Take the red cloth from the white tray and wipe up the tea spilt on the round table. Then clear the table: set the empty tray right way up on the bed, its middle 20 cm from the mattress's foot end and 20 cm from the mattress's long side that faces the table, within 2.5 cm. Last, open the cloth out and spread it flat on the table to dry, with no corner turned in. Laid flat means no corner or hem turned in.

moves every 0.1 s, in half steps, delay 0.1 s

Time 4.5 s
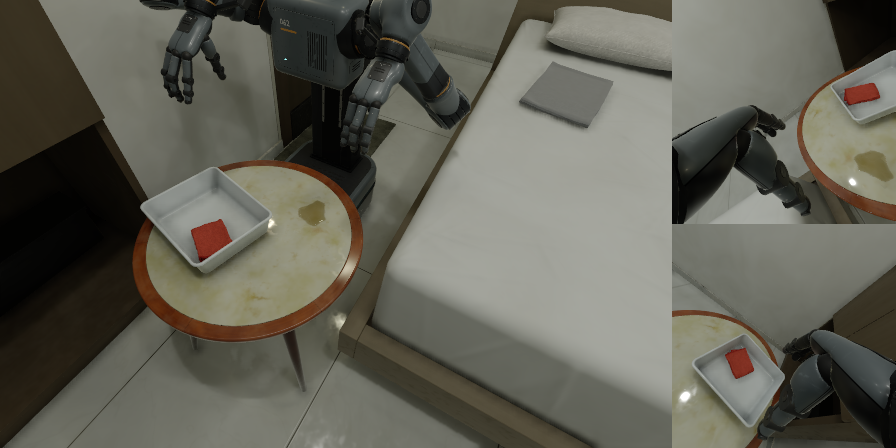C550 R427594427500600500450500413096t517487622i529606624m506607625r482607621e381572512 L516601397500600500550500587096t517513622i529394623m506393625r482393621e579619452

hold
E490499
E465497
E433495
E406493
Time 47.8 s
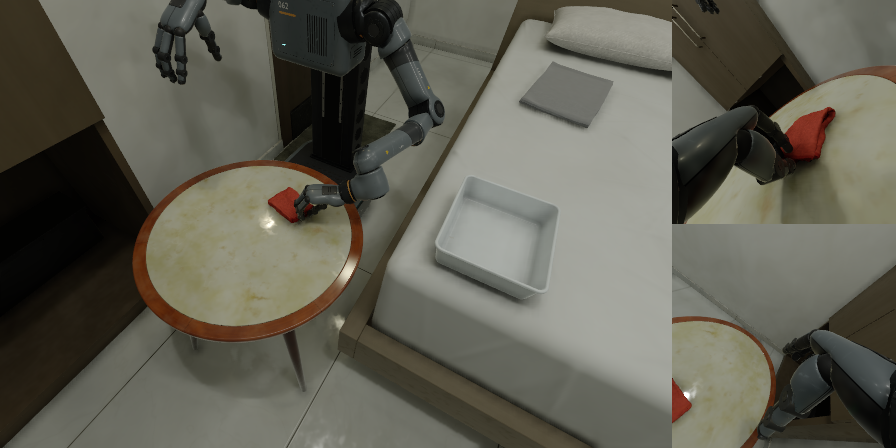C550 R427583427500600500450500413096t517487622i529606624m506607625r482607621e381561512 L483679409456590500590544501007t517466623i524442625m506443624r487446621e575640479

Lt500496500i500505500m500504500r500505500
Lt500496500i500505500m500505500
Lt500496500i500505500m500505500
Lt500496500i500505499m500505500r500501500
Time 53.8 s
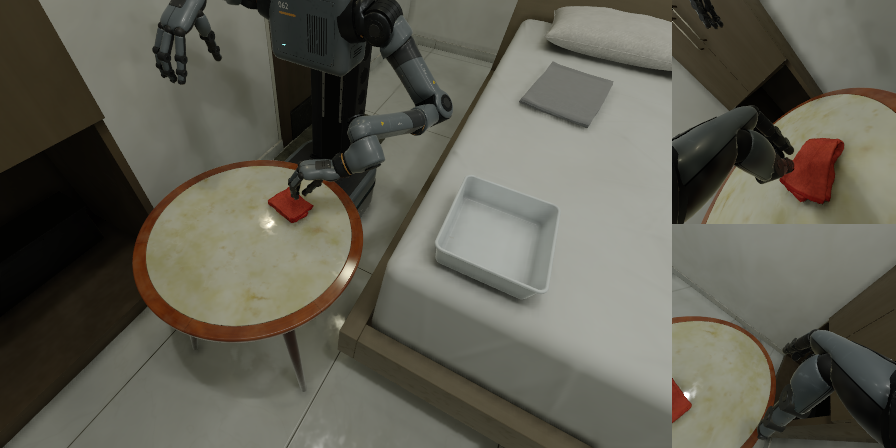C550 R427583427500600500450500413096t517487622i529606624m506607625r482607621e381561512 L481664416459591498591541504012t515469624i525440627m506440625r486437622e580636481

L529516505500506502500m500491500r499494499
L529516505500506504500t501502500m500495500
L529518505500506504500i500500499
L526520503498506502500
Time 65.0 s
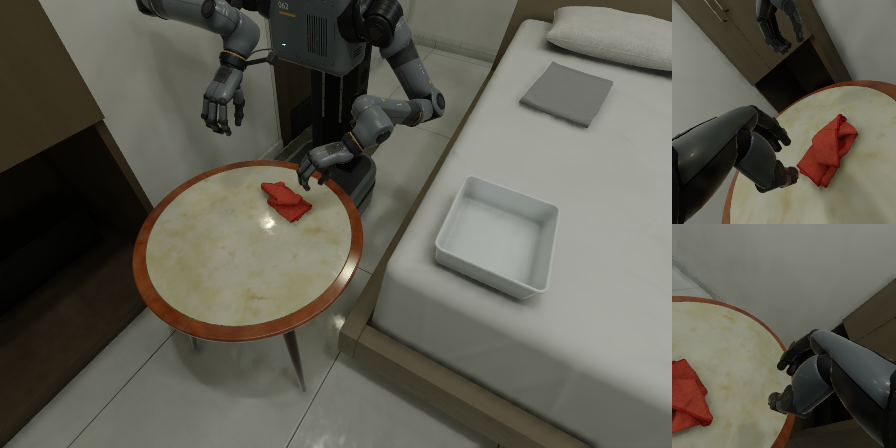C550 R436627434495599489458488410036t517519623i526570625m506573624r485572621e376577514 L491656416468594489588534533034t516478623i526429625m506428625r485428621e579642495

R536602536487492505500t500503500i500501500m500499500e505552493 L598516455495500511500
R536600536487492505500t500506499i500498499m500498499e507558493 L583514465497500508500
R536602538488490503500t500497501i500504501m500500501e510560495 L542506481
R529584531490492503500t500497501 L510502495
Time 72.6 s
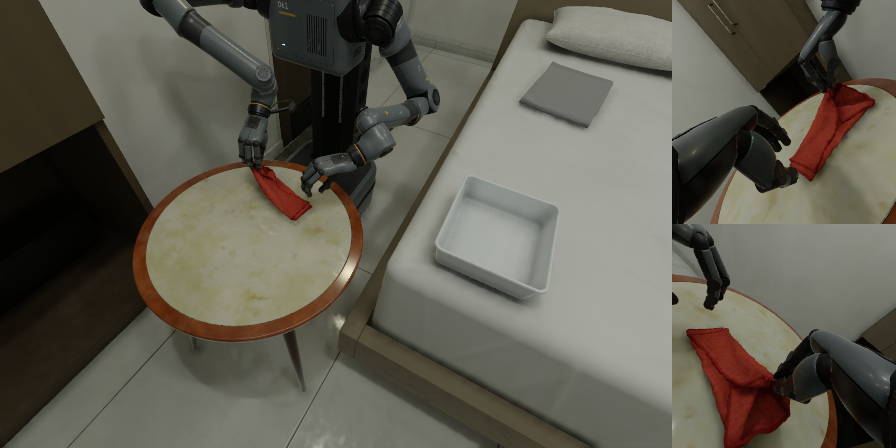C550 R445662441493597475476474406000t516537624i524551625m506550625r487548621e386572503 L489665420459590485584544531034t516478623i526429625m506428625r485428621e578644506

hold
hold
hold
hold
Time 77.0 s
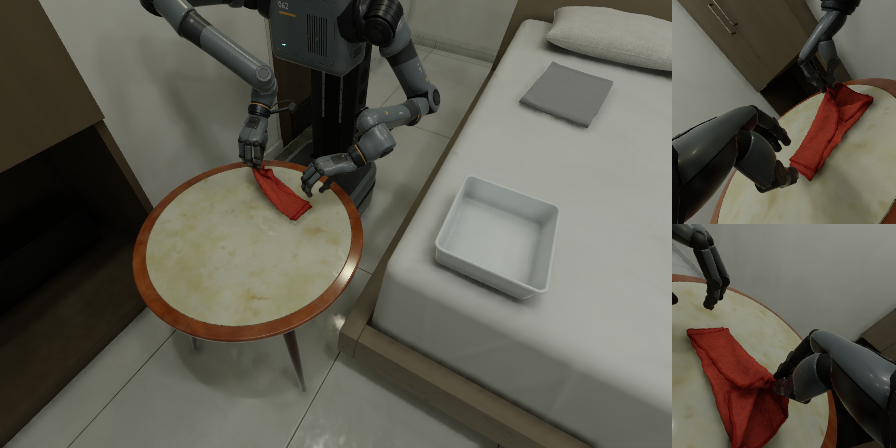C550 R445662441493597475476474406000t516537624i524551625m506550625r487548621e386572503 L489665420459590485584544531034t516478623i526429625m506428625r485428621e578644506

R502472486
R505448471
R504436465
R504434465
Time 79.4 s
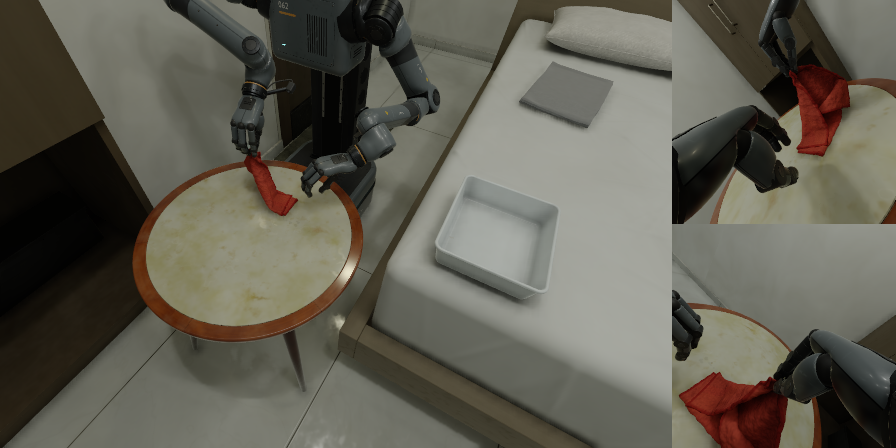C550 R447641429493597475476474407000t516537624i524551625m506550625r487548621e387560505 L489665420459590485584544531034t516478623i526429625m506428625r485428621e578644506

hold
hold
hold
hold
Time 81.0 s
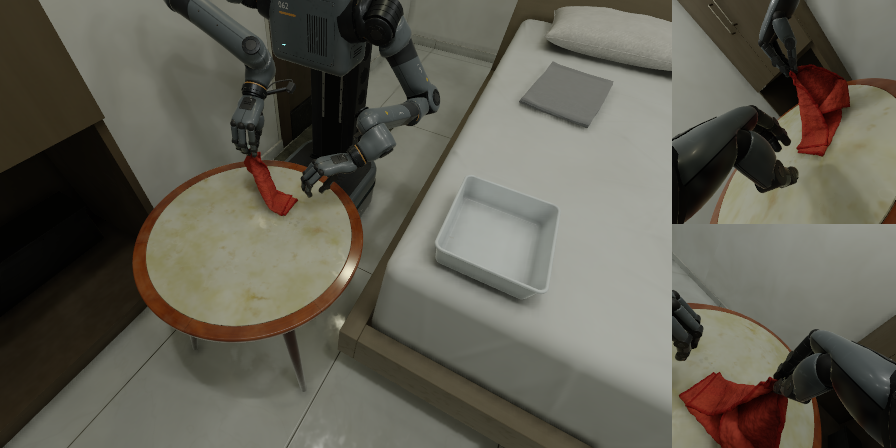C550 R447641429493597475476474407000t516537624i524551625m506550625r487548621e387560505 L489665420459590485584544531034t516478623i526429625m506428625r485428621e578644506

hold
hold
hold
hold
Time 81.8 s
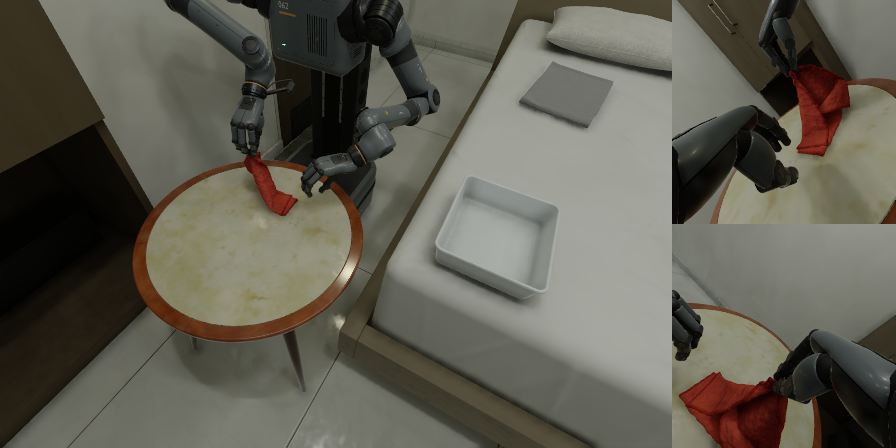C550 R447641429493597475476474407000t516537624i524551625m506550625r487548621e387560505 L489665420459590485584544531034t516478623i526429625m506428625r485428621e578644506

hold
hold
hold
hold
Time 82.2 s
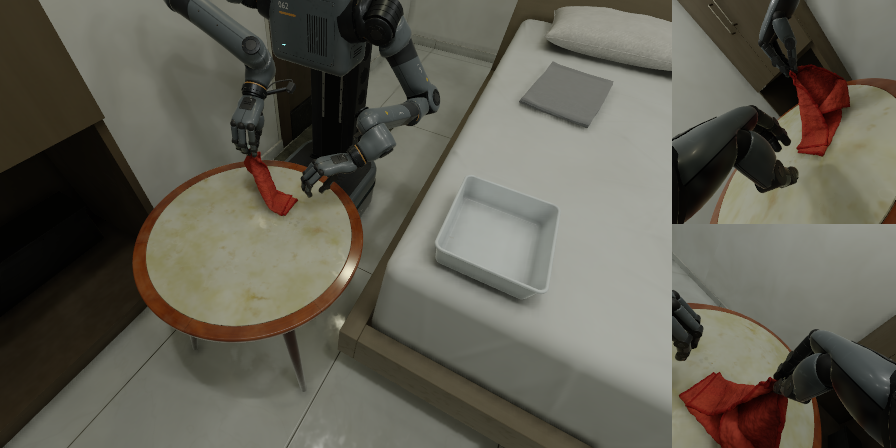C550 R447641429493597475476474407000t516537624i524551625m506550625r487548621e387560505 L489665420459590485584544531034t516478623i526429625m506428625r485428621e578644506

hold
hold
hold
hold
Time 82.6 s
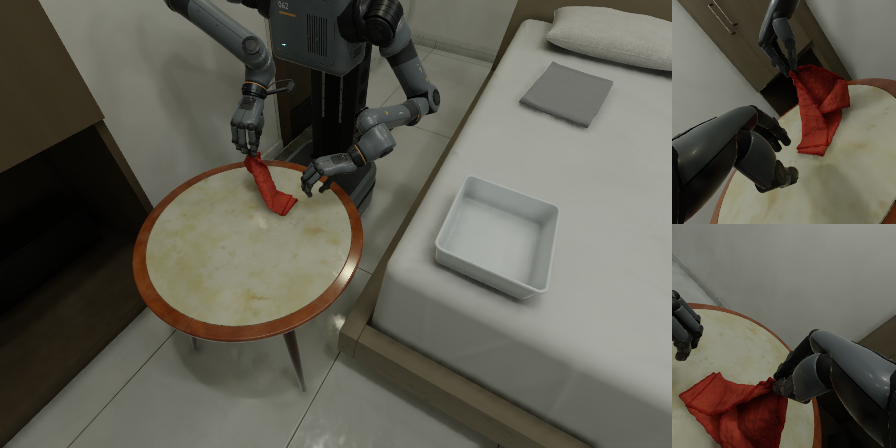C550 R447641429493597475476474407000t516537624i524551625m506550625r487548621e387560505 L489665420459590485584544531034t516478623i526429625m506428625r485428621e578644506

hold
hold
hold
hold
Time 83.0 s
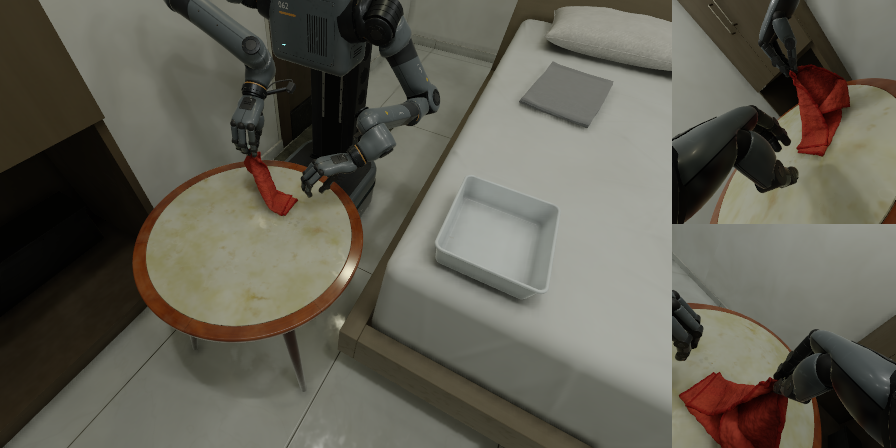C550 R447641429493597475476474407000t516537624i524551625m506550625r487548621e387560505 L489665420459590485584544531034t516478623i526429625m506428625r485428621e578644506

hold
hold
hold
hold
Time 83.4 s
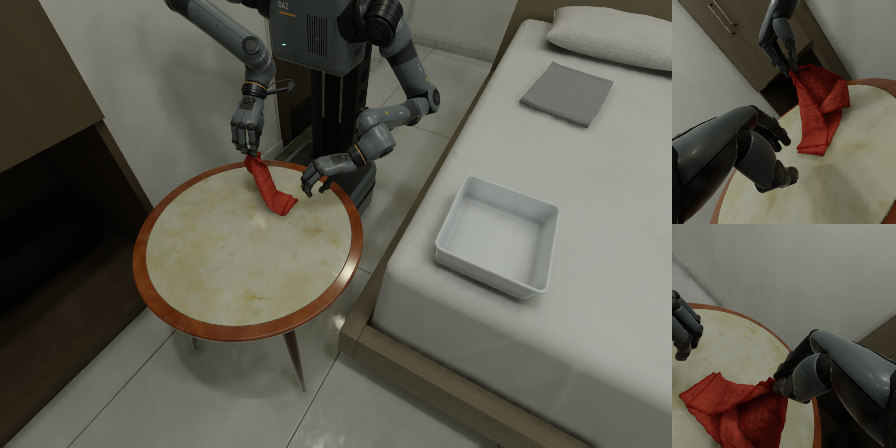C550 R447641429493597475476474407000t516537624i524551625m506550625r487548621e387560505 L489665420459590485584544531034t516478623i526429625m506428625r485428621e578644506

hold
hold
R496506502 L484504504499512492500
R492514505 L471506507500524484500
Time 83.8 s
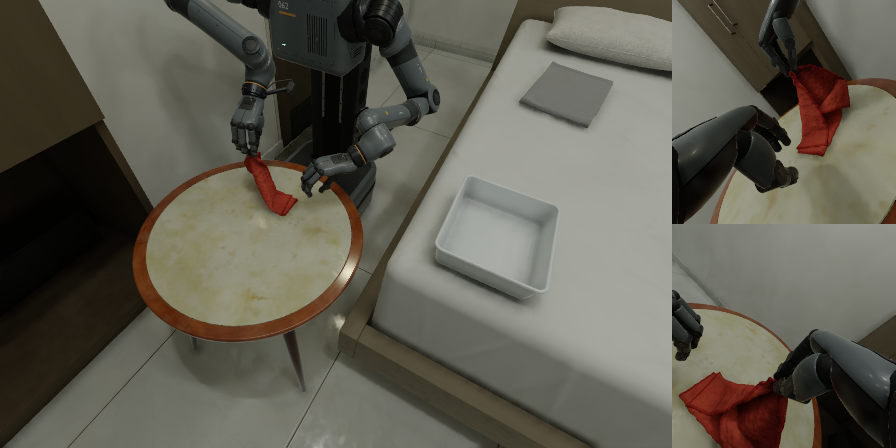C550 R447641430493597475476474407000t516537624i524551625m506550625r487548621e387560505 L489665420459590485585543530034t516478623i526429625m506428625r485428621e578644506

R491518507 L466506506502528482500
R491516507 L466504506502530482500e492496428
R491514507 L467504508502530482500
R491516507 L465506508502530482500
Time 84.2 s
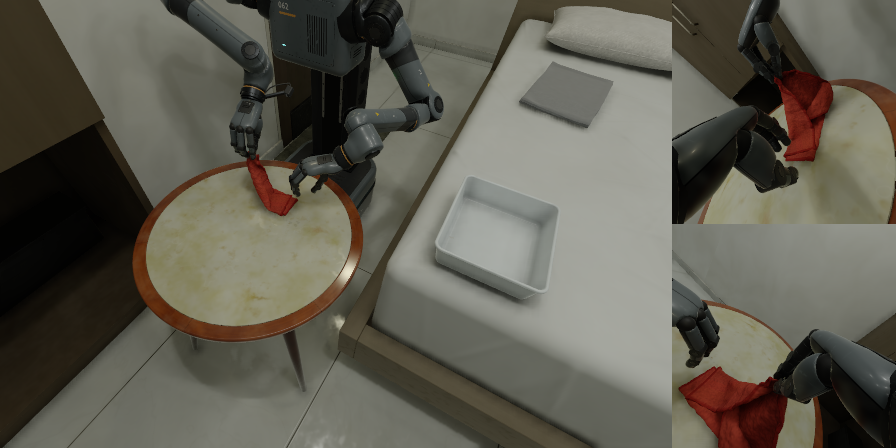C550 R445644431493597475476474406000t516537624i524551625m506550625r487548621e386562505 L482667422470595494595531510034t516478623i526429625m506428625r485428621e577643492

R493516507 L464506506502530482500
R492514505 L466506506500530482500
R494510505 L467506508500530482500
R498504502 L467508508502528482500
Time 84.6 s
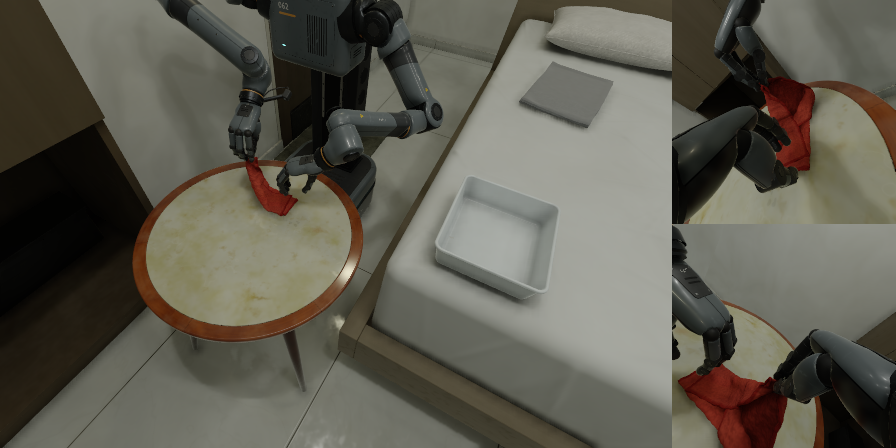C550 R443648432493597475476474407000t516537624i524551625m506550625r487548621e385563506 L475669424483599500598517489034t516478623i526429625m506428625r485428621e573640477

L470516505500520486500
L474526505501512492500
L479534506
L485536506
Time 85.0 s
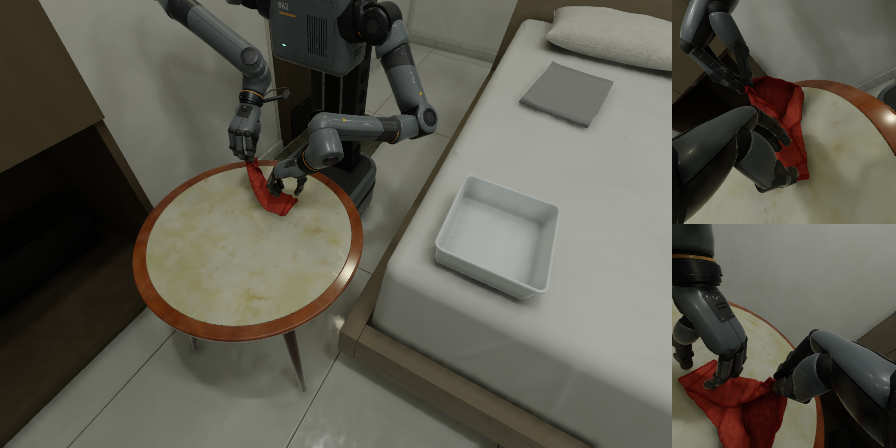C550 R443648432493597475476474407000t516537624i524551625m506550625r487548621e385564506 L469673425492600502597508475034t516478623i526429625m506428625r485428621e566639467

L492530503
L498522500
L500514500
L500504500
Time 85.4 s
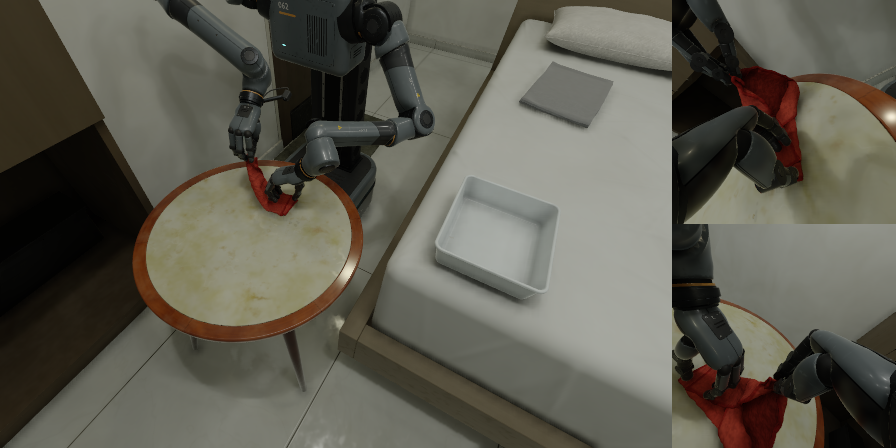C550 R443648432493597475476474407000t516537624i524551625m506550625r487548621e385564506 L467679426492600502597508475034t516478623i526429625m506428625r485428621e565641468

hold
hold
hold
hold
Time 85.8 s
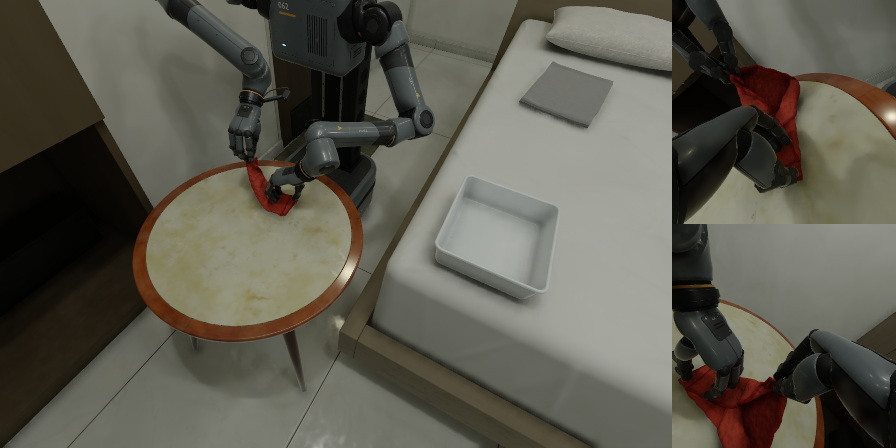C550 R443648432493597475476474407000t516537624i524551625m506550625r487548621e385564506 L467679426492600502597508475034t516478623i526429625m506428625r485428621e565641468

L496502502500502498500t500498500i500503500m500503500r500503500
R502502500 L492504503t500496500i499506500m500505500r500505500
R502502498 L494504501m500505500
R502502498 L502502498t500496500i499506500m500505500r500505500
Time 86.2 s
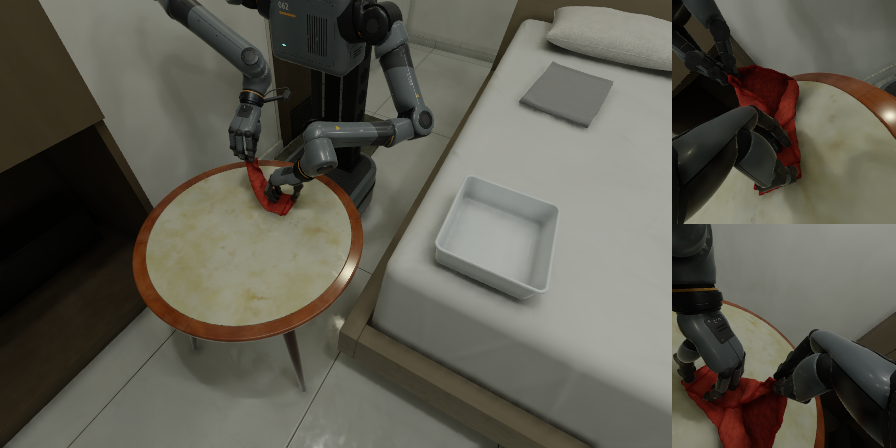C550 R444648432493597475476474406000t516537624i524551625m506550625r487548621e385564506 L466680426493600502596507475028t516476623i525432625m506431625r486432621e564641468

R504502500 L506502499t500497500i499506500m500505500r500505500
R504502500 L506502499t500497501i499506500m500505500r500505500
R502502498 L506500497t500497501i499506500m500506500r500505500
R502502498 L508502497t500496500i499507499m500506499r500505500
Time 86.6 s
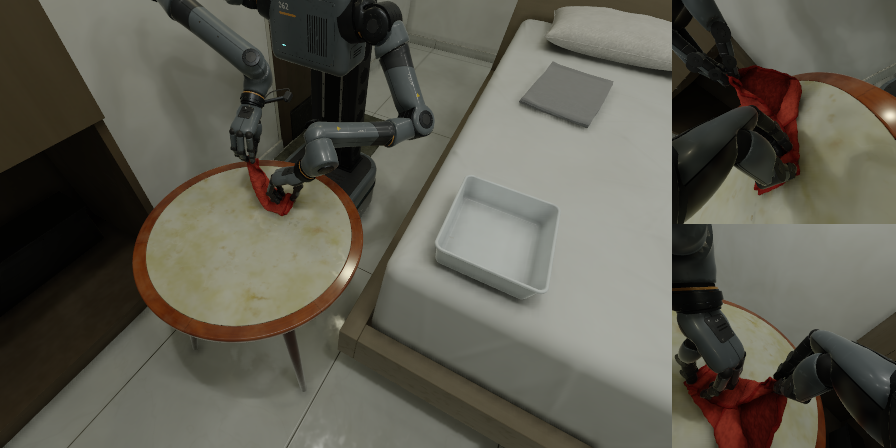C550 R444649432493597475476474407000t516537624i524551625m506550625r487548621e385564505 L467680426493600502596507475018t516472624i525439625m506436625r486437621e564641468

R502504500 L508502499t500494500i499507500m500506500r500505500
R504504500 L508502499t500494500i499507500m500506500r500505500
L506502499i499506500m500505500r500505500
R502502498 L506502499t500494499i499508498m500506499r500505500
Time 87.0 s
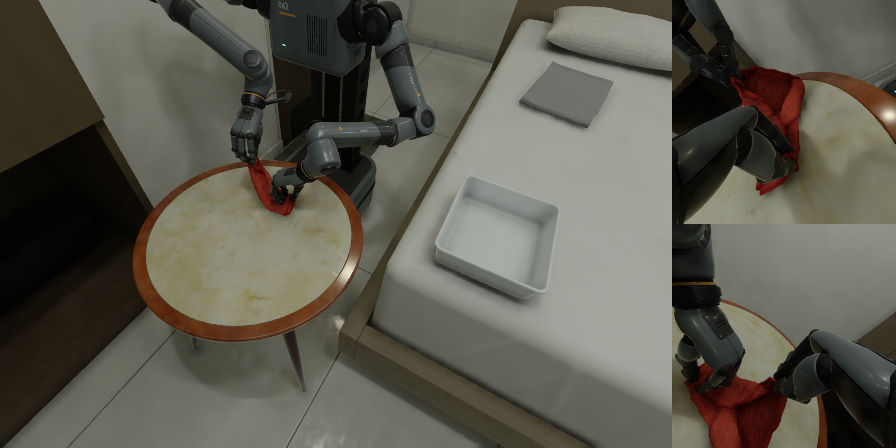C550 R445649432493597475476474406000t516537624i524551625m506550625r487548621e386565504 L469680425493600502596507475006t516466624i524445626m506443625r487443621e565640468

R502502498 Lt500493499m500506499r500505500
R502502498 L502502500t501494500i500504499m500506500r500505500
Lt501497499m500505500r500505500
Lt502492498i500506498m500502499
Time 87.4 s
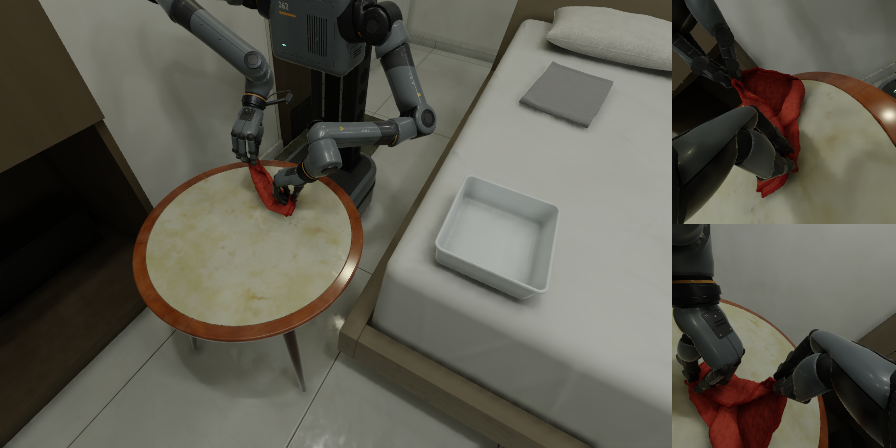C550 R445650431493597475476474407000t516537624i524551625m506550625r487548621e386565504 L469680425493600502596507475002t515466625i524447626m506448626r487449621e566640468

Lt503483495i499511496m500505497
Lt504475492i499515494m500506496
Lt504474490i499515494m500507496r500501500
hold
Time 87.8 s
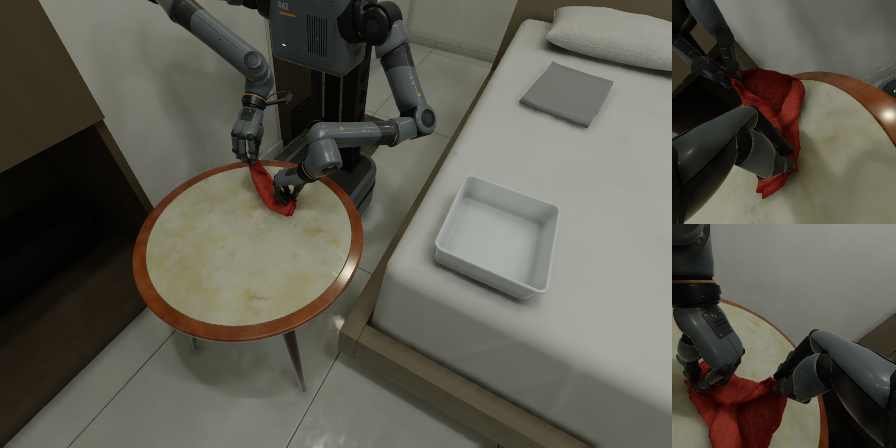C550 R445650431493597475476474407000t516537624i524551625m506550625r487548621e386565504 L469680425493600502596507475000t516464624i524449625m506449625r487452621e566640468

R500500500
hold
L500500500
R498498500 L502484498
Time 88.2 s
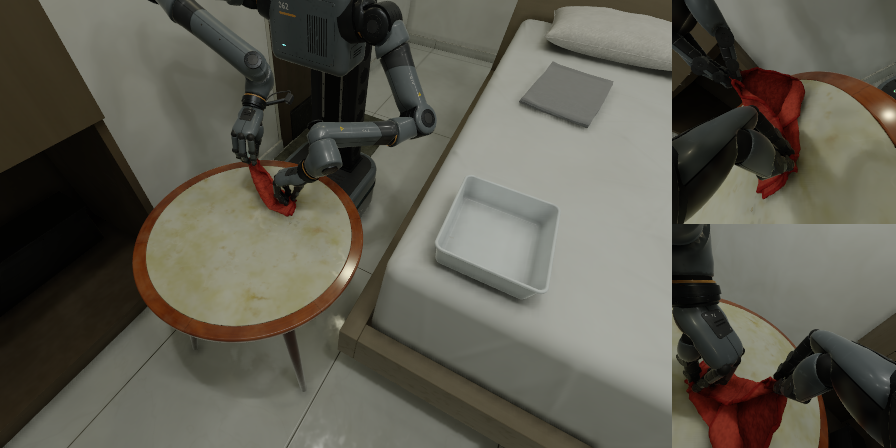C550 R445650431493597475476474407000t516537624i524551625m506550625r487548621e386565504 L469680425493600502596507475000t515464624i524449625m506449625r487452621e566640468

R494498501 L506464495
R490496499 L509448489498494502500
R488494499500500498500 L514442480498488504500
R488492499502500498500 L515438472501482506500e508494503
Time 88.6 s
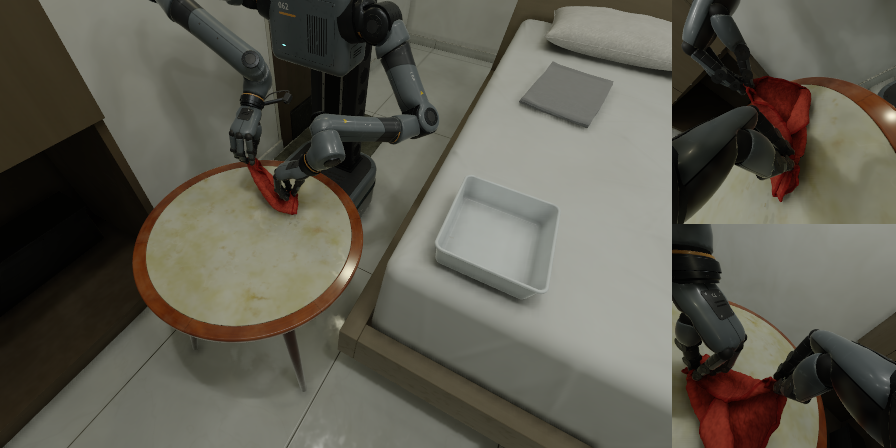C550 R443649431493597475476474407000t516537624i524551625m506550625r487548621e385565505 L471671423492600501597508478000t515463624i524449625m506449625r487453621e567639467

R486492498 L516436466501478508500
R483492496502500500500 L518436464501476510500
R484494498 L518434464501474510500
R484492498502500500500 L520434462501474510500
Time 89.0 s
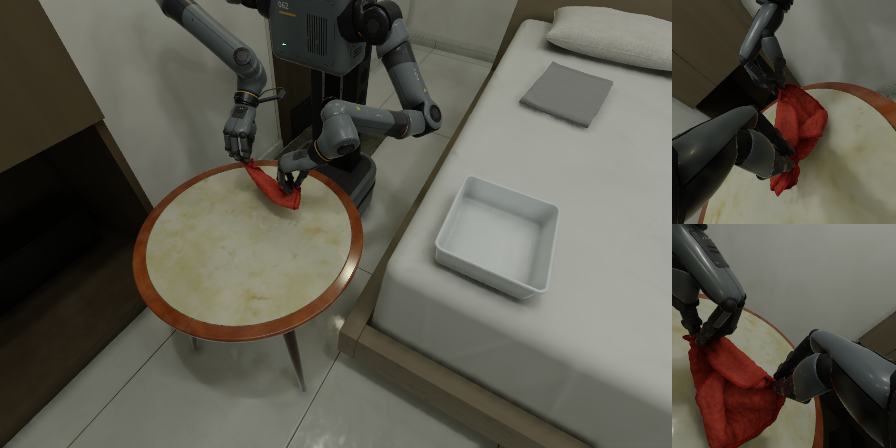C550 R440648431494597476475476406000t516537624i524551625m506550625r487548621e384563507 L474657416485599500599515494000t515463624i524449625m506449625r487453621e569637467

R484492498504500500500 L518438464499476510500
R488496499 L512458477501484506500
L505484489
hold
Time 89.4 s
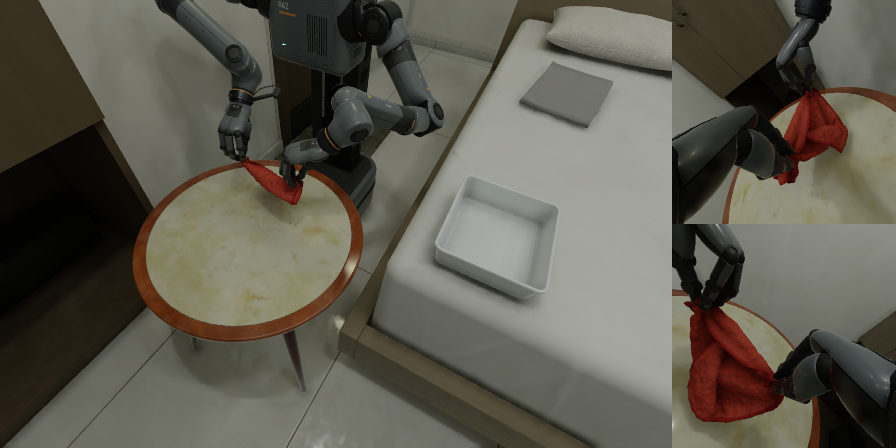C550 R438646430495597478475477406000t516537624i524551625m506550625r487548621e382562509 L477647410480598498598520508000t515463624i524449625m506447625r487453621e570636467

hold
hold
hold
hold
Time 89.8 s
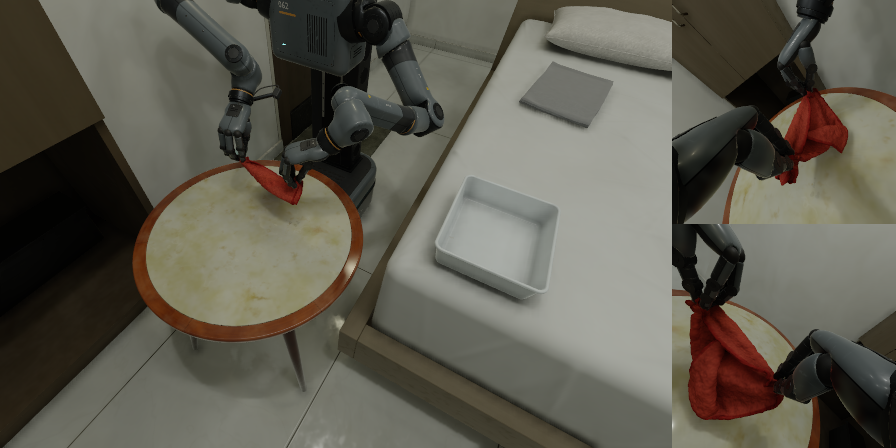C550 R438646430495597478476477406000t516537624i524551625m506550625r487548621e382562509 L477646409480598499598520508000t515463624i524449625m506447625r487453621e570636467

hold
hold
hold
hold
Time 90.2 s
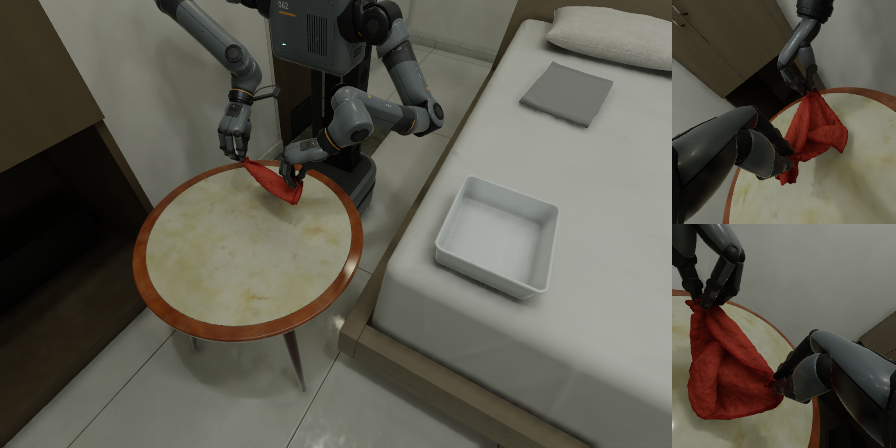C550 R438646430495597478475477406000t516537624i524551625m506550625r487548621e382562509 L477647409480598499598520508000t515463624i524449625m506447625r487453621e570636467

hold
hold
R528502513502510500500 L504502483498504500500
R557504522502520500500 L507502469498508500500
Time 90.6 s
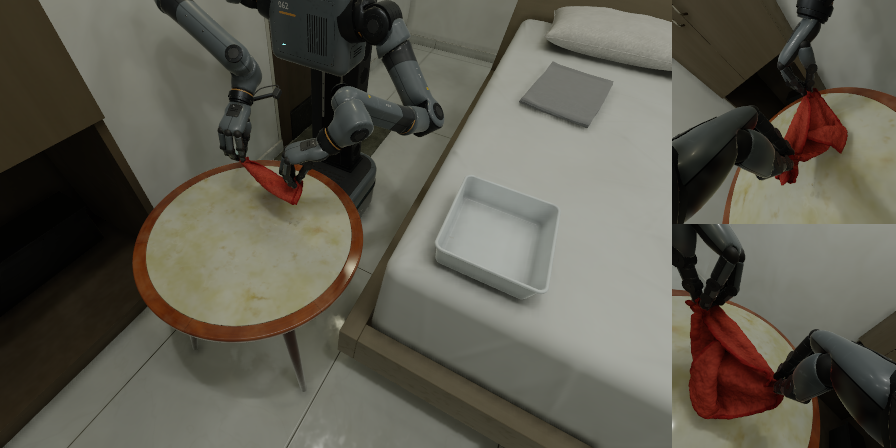C550 R438646431495597478474477406000t516537624i524551625m506550625r487548621e382562509 L477647409480598499598521508000t515463624i524449625m506447625r487453621e570636467

R559510522504522502500 L500506464498510500500
R542514514504518502500 L488512463500510500500
R508520497502512500500 L470520461
R480528484500504500500 L453526459
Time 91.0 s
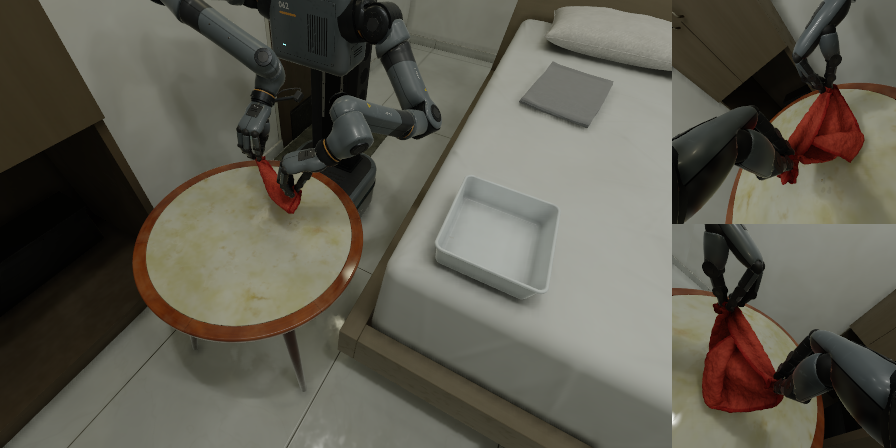C550 R449648434492598481461479410000t516537624i524551625m506550625r487548621e390565500 L475648401479598500598521501000t515463624i524449625m506448625r487453621e567634462

R463532476 L445530458
R459532472 L443532458
R455534473 L445534460
R455536473 L446540464
